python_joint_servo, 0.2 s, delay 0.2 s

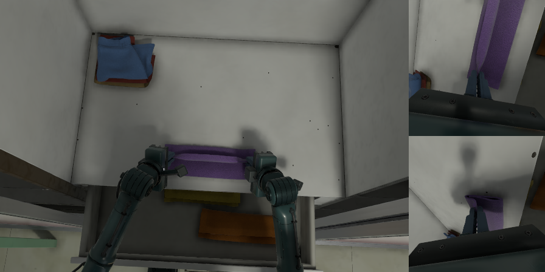R joints 4 0 -11 109 10 -80 99, 474 -117 820, 50 25 -83, -86 1 -51, 4. L joints 8 12 -21 109 17 -77 -69, 476 111 826, 50 -27 -82, -85 1 -53, 4. Torso joints 426. Base. Camera 237 15 1916, 27 0 -96, 5 -100 1
right.servo_j([0.073, -0.003, -0.190, 1.901, 0.169, -1.402, 1.725])
right.gripper.move(0.004)
left.servo_j([0.144, 0.209, -0.368, 1.907, 0.294, -1.347, -1.213])
left.gripper.move(0.004)
torso.move(0.426)
base.move(0.000, 0.000, 0.000)

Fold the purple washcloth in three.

right.servo_j([0.002, 0.004, -0.199, 1.944, 0.153, -1.324, 1.715])
right.gripper.move(0.001)
left.servo_j([0.078, 0.230, -0.375, 1.946, 0.270, -1.271, -1.218])
left.gripper.move(0.001)
